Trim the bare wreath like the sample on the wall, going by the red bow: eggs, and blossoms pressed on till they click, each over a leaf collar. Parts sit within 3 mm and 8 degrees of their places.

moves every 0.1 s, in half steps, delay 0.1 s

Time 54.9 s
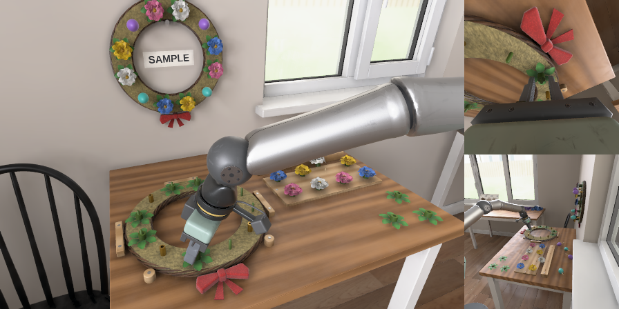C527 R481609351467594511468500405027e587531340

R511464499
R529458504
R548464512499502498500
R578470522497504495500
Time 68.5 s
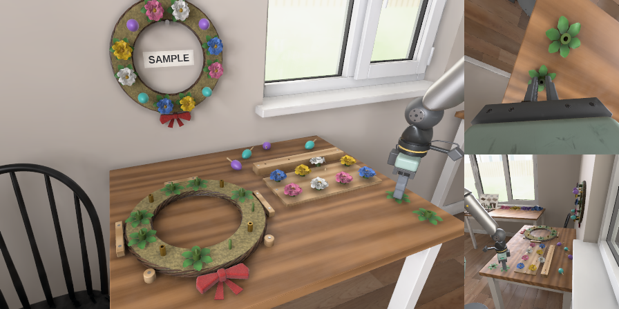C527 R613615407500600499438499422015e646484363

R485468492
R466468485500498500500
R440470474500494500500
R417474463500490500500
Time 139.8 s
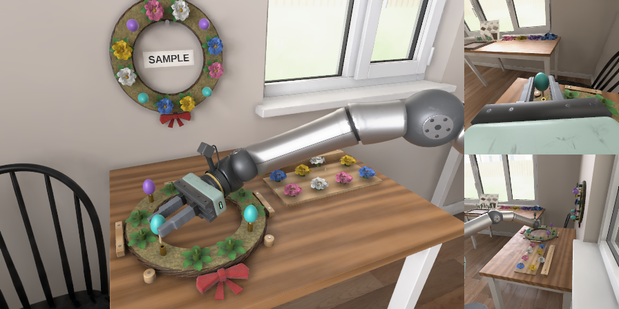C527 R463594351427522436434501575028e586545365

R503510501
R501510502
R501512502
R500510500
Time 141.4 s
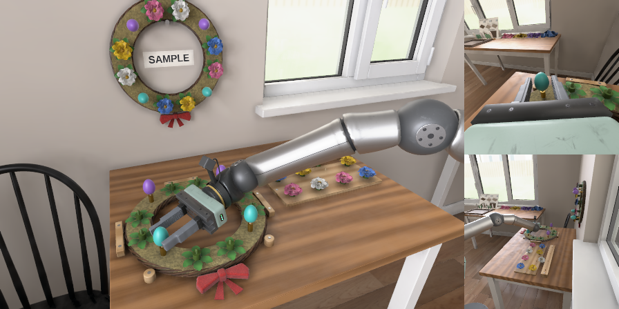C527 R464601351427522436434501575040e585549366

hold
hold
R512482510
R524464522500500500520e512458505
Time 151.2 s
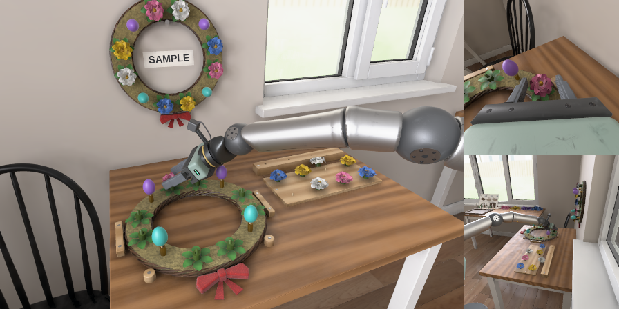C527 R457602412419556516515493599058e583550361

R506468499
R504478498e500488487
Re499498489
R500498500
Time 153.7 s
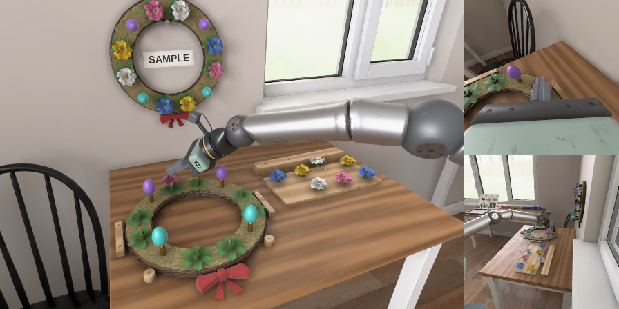C527 R458597411419556517515493599000e584547359

hold
hold
R513482498500500500540
R528466498502500499540
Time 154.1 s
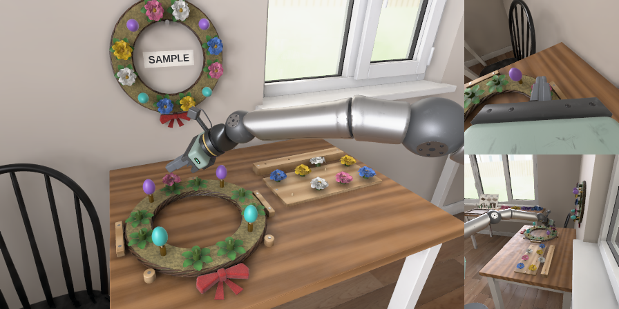C527 R458595411419556517515492599000e584547359

R554454501503494492540
R578458509506486481520
R597462517509478473500
R605474520510472466500
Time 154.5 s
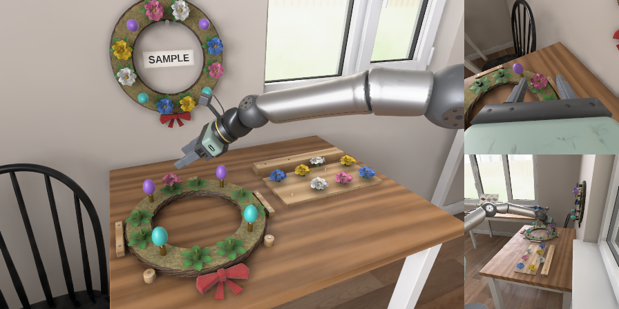C527 R472586412423562513507488599060e592526356

R611486526510468462500
R612494528509464460500
R610500529508462461500
R610506529506460462500e515488522
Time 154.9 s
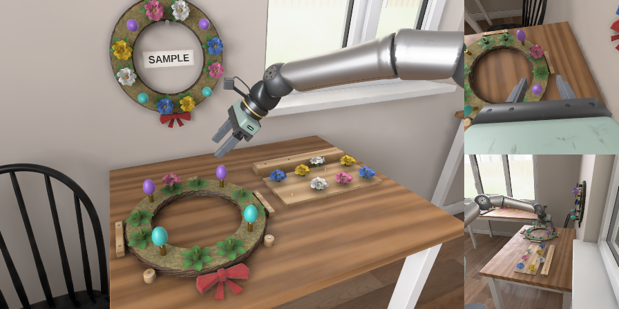C527 R496583417441581501478482596060e599517359

R609512527504458462500
R608520530502458463500
R608530530499460467500
R603540528497462470500
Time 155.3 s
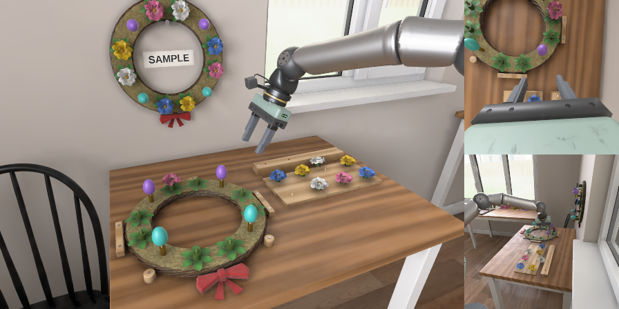C527 R516585422462592490450488586060e601516364

R579552521498472479500
R551560513498484487500
R524554504
R505540502500498496500
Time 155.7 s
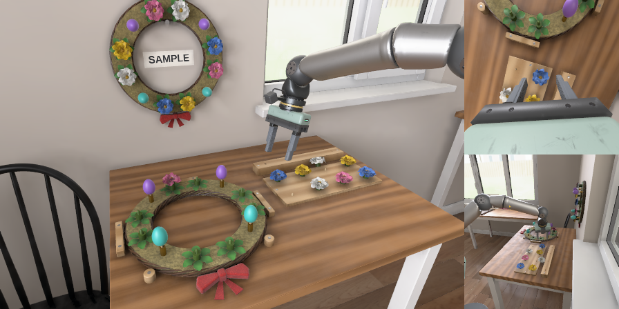C527 R533595426479596483432499573060e602517369

R499520498
R499506498500500500500
hold
R500500500
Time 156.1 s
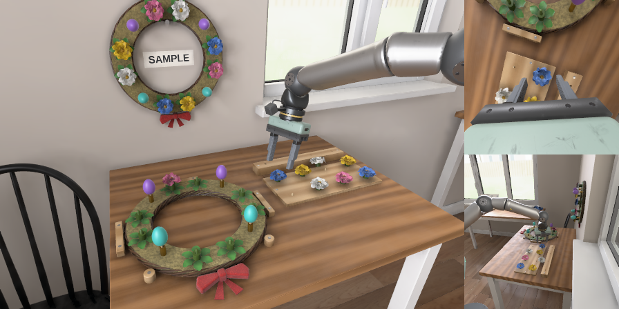C527 R534600426481597482431500573060e601519369

hold
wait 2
R498516501
R497530499
R497538499
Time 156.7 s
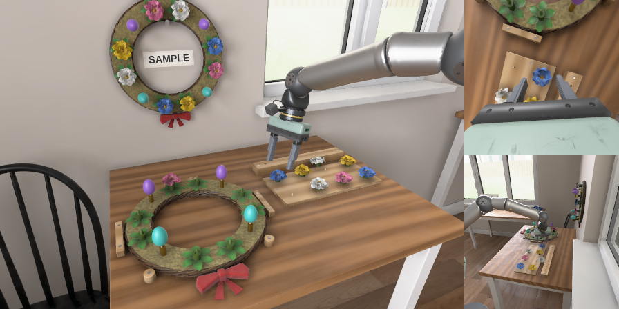C527 R534603426481597482431500573060e600520369

R496536497
R496534497
R498526496
R499514498
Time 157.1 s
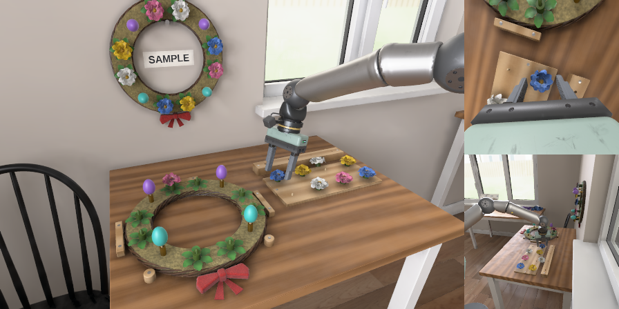C527 R533610425481597482431500573060e598522370

hold
hold
R500500500500500500478
hold
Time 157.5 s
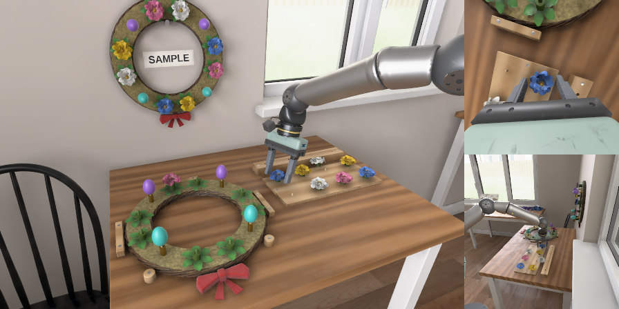C527 R533612425481597482431500573057e598523370

hold
hold
hold
hold
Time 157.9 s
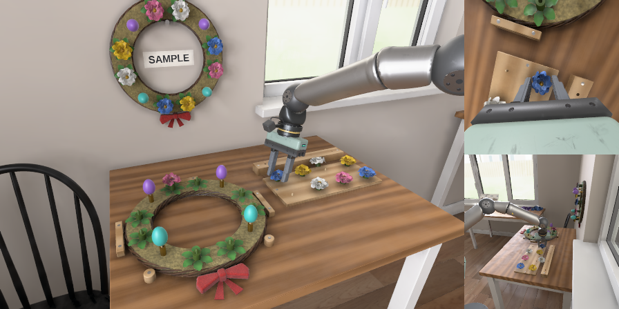C527 R533612425481597482431500573040e598523370

hold
hold
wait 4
R501484502
R497468499
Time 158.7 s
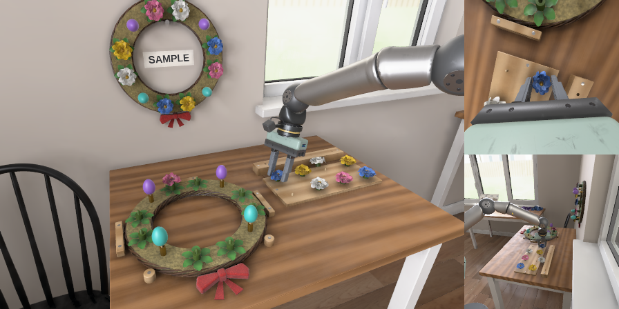C527 R533610425481597482431500573039e598523370

R488460490500498500500
R476460478500496500500
R454460460500494500500
R434462443500490500500
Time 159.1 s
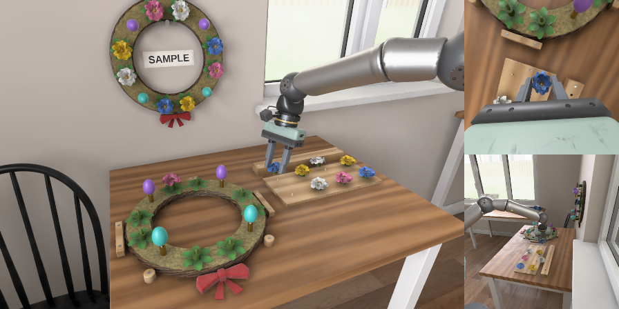C527 R527601420481597482429500571039e598521368

R422470436501488502500e475528477
R422478436501488502500
R429492441501488502500
R442504450501492502500
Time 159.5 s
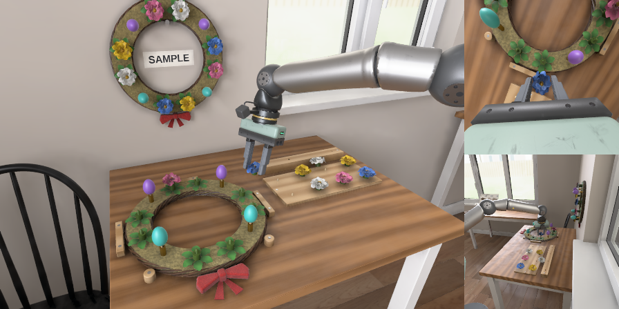C527 R512596408482597481424499565039e594526364

R465518470500496500500
R485526487
R495518498
R499504498
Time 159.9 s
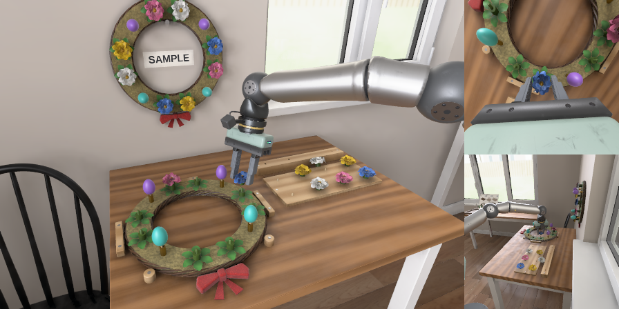C527 R506601403483597481422499562039e590533364

hold
hold
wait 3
R500506500
R501512502
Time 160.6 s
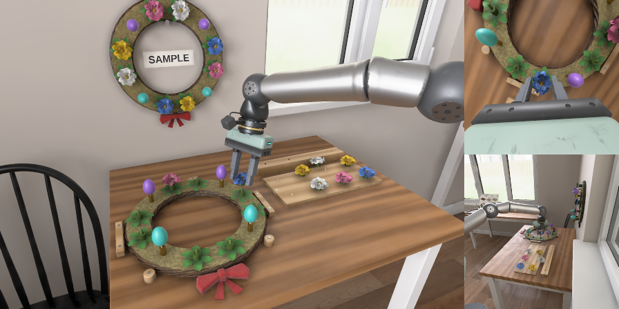C527 R506601403483597481422499562039e590533363

R500516500
R500516500
R500514500
R500514500
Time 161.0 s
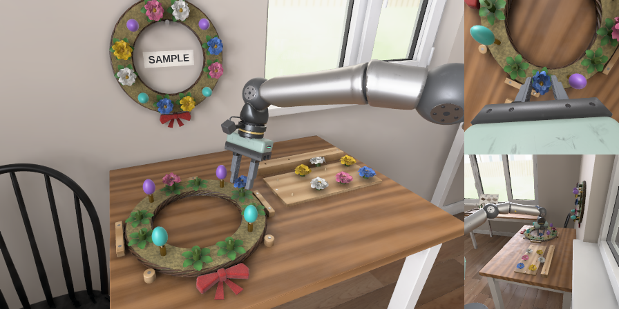C527 R506603403483597481422499562039e590534363

hold
hold
hold
hold
hold
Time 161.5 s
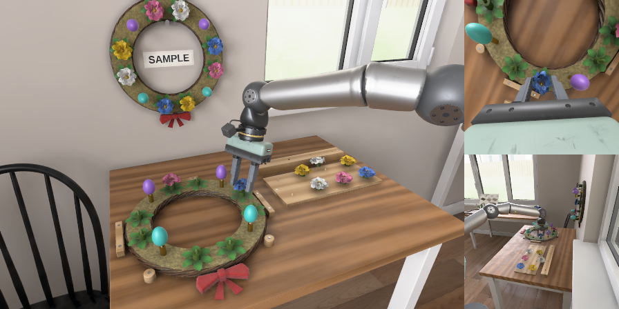C527 R506605403483597481422499562039e590534363

R498502501500500500519
hold
R500500500
hold
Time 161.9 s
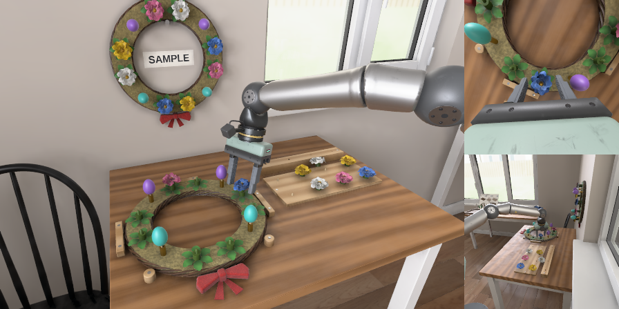C527 R506605403483597481422499562058e589535364

R500490500
R498476496
R497468495
R496468495
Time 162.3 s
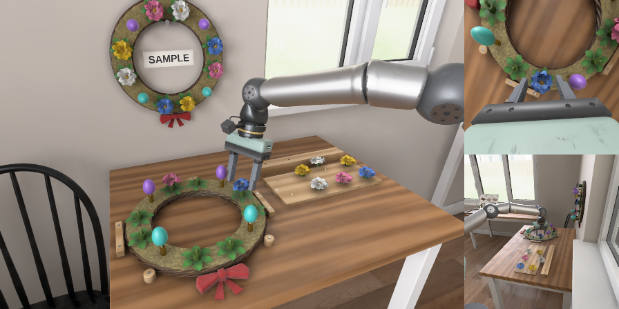C527 R505601402483597481422499563058e590533363

R496476497
hold
hold
R500502500500500500460
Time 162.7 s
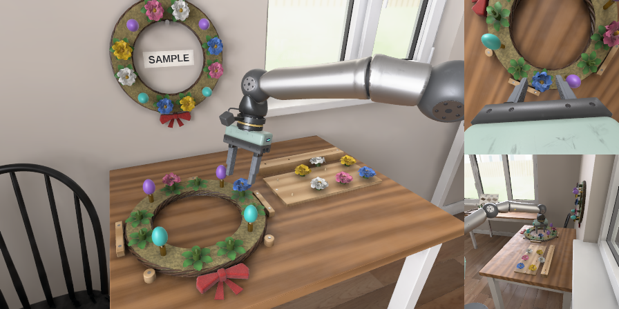C527 R505598402483597481422499562058e590533363

R500500500500500500460
R500500500500500500460
R500500500500500500481
hold
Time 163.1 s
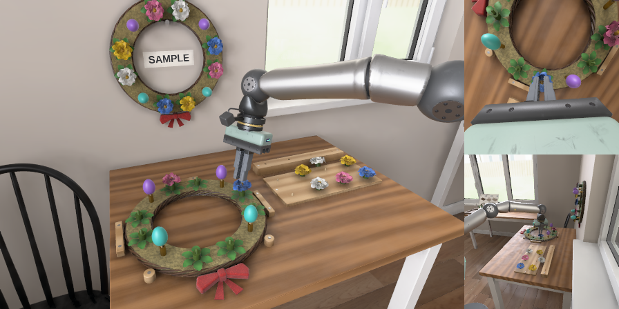C527 R505598402483597481422499562000e590533363

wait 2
R500506500
R500514500
R500518500
R500516500
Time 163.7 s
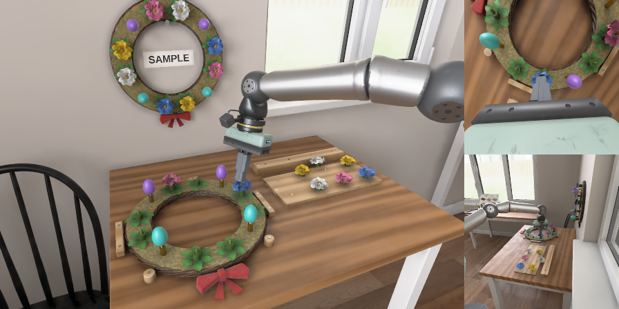C527 R505599402483597481422499562000e590533363

R500520500
R502526499
R502526499
R502522499
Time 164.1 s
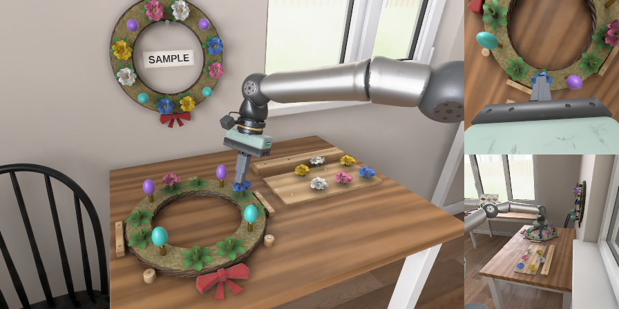C527 R505600402481596481422497562000e590533363

R502512499
R502498499
R502486499
R500478500
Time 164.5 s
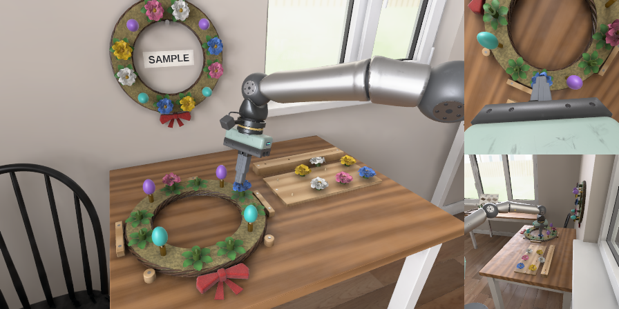C527 R505600402482597481422498562000e590533363

R500482500
hold
hold
hold
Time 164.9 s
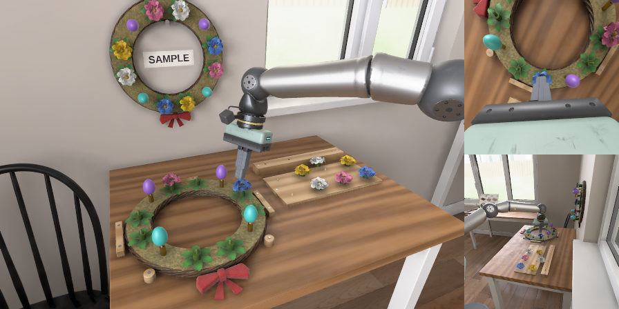C527 R505597402483597481422498562000e591532364

R512488507500496500540
R527478518504492500540
R552478534509480500540
R572484547513466498523e524452490
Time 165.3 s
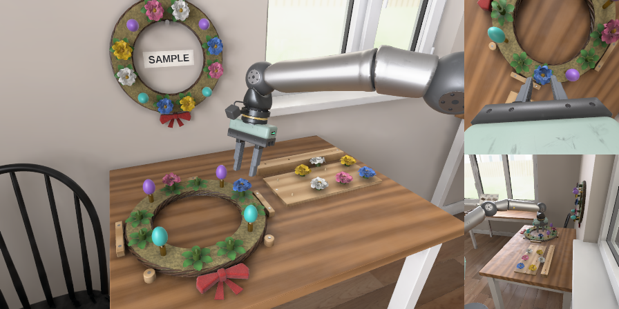C527 R511593405484597483417496556046e593527363

R586490558516456497500
R589496559518452496500
R592500562517452494500
R592502562516452492500
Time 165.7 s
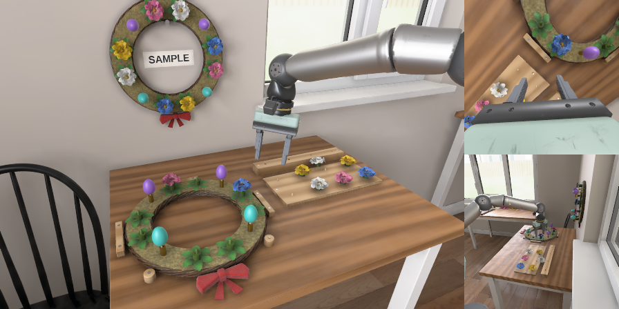C527 R531592418492599491403494523060e600516363

R590506561514454493500
R588512557513456491500
R575520548510466493500
R556528537506478495500
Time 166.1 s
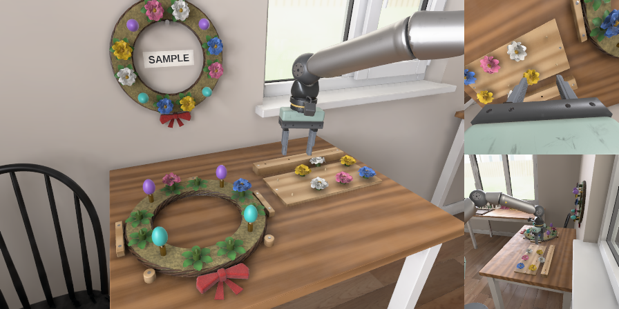C527 R548594429498600498400498494060e605511364

R533530522503488496500
R512530507
R501518502
R500506500
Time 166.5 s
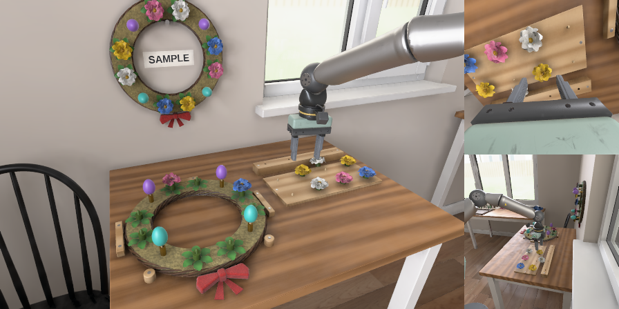C527 R554601433500600500401500486060e606511367

hold
R499500498
hold
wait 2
R497516499
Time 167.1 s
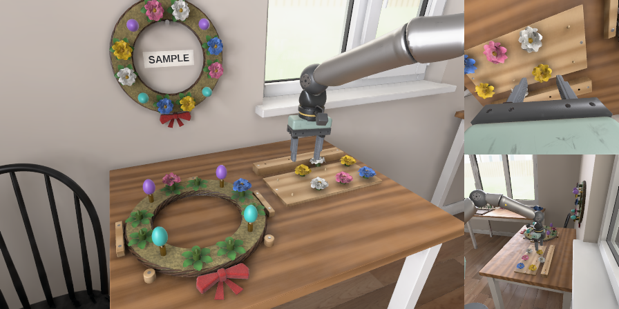C527 R554601433500600500401500486060e606511366

R497530499
R497538499
R500538500
R500534500
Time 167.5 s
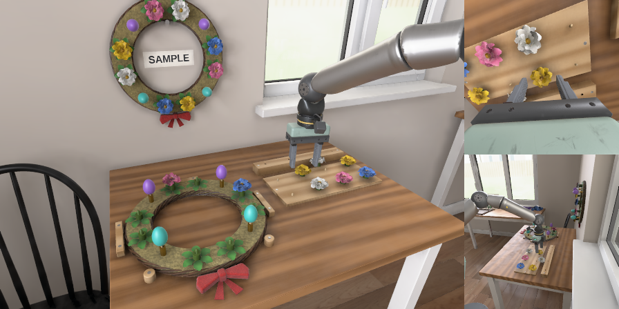C527 R554608433500600499401500486060e604513368

R500526500
R500514500
hold
hold
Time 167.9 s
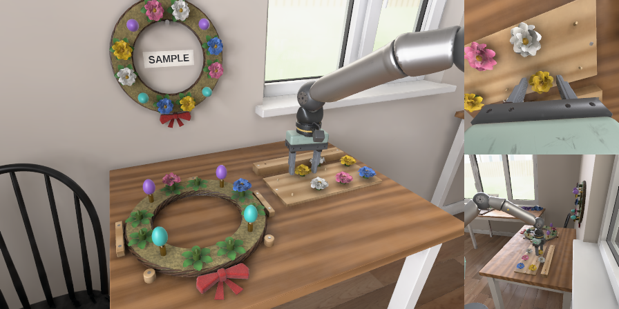C527 R554612433500600500401500486060e603515368

R500500500500500500479
hold
hold
hold
R498500501
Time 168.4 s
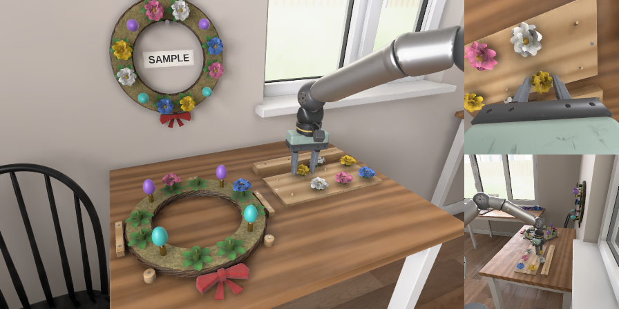C527 R554612433500600500401500486044e603515368

hold
hold
hold
hold
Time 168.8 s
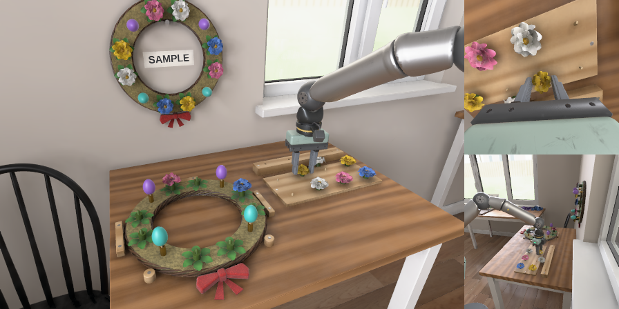C527 R554612433500600500401500486040e603515368

hold
R498500501500500500497
R498500501500500500496
R498500501501500502490
hold
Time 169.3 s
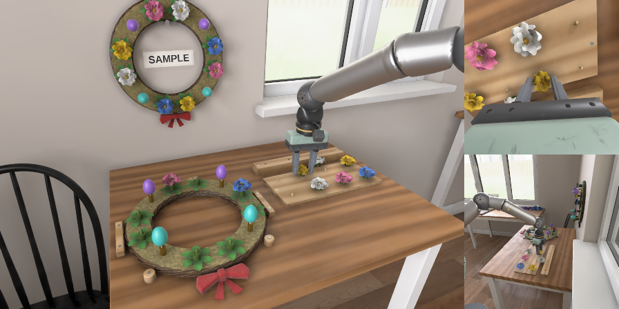C527 R554612433500600499401500486036e603515368

R498500501500500500504
hold
hold
R500496500
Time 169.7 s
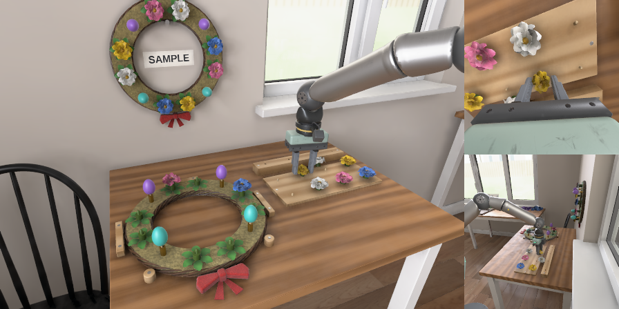C527 R554612433500600499401500486039e603515368

R500482500
R499464498
R497446495
R491434487500496500500
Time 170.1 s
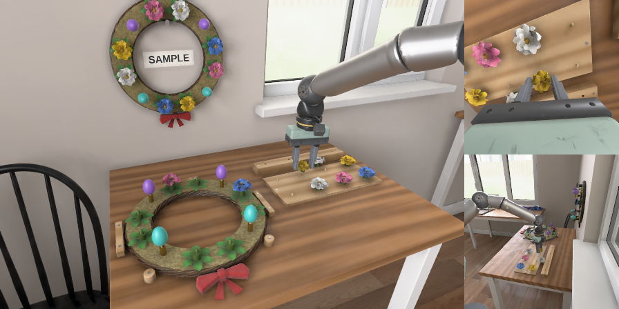C527 R553606433500600500401500486039e604513368

R476420465500486500500
R460418441499476498500
R447428423497466499500
R440444414497456499500
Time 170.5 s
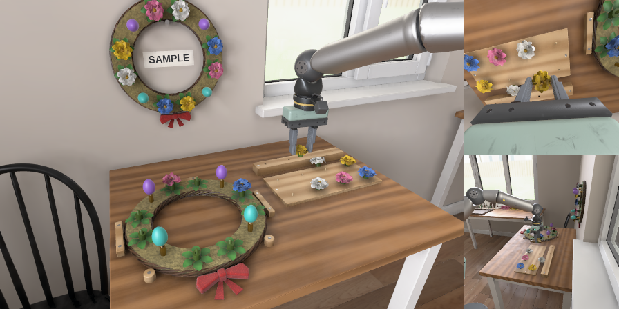C527 R545587421500600499405500469040e608506361

R436460406498452501500
R433470404498450501500
R432480402498448501500
R431490400498448501500
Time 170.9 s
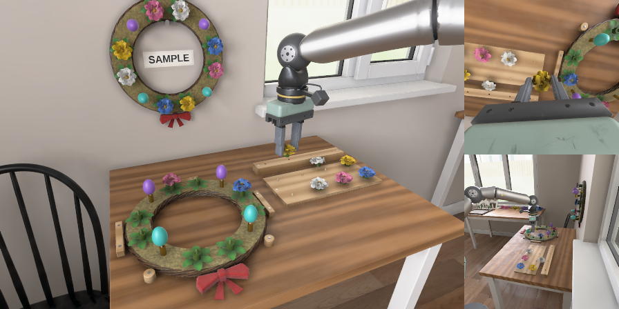C527 R532580403500600498420499440040e607506356

R431496400498448501500
R429504401496448502500e466532472
R432514402496450502500e464540471
R432522402499452503500
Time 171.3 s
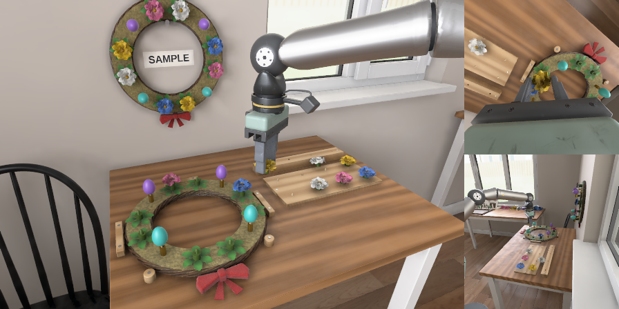C527 R517580381501600497450498413040e601511350

R434536405499456503500
R439548412498460501500
R452562430498472501500
R465568450499484503500
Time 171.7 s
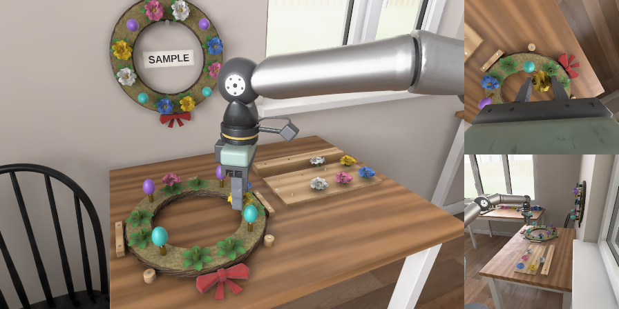C527 R503589361501600496480496402040e591523345

R481558474
R494544492
R499524498
hold
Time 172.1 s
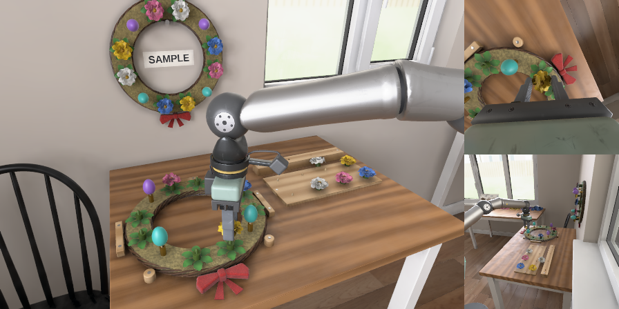C527 R499601356500600496485496401040e587531342

hold
hold
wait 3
R501508502
R501516502
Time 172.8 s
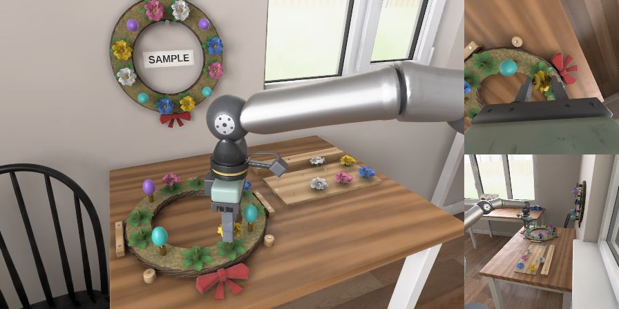C527 R499601356500600496485496401040e587531342

R500520500
R500518500
R500516500
hold
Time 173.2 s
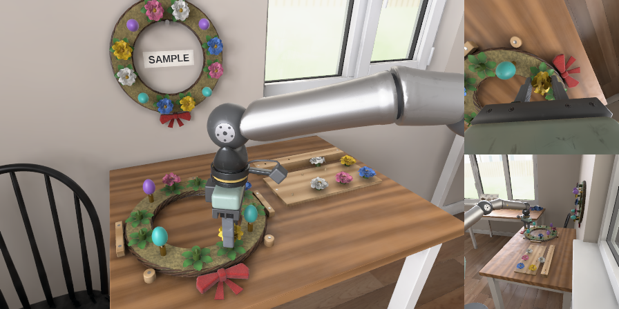C527 R499605356500600496485496401039e587532342

R500502500
hold
hold
hold
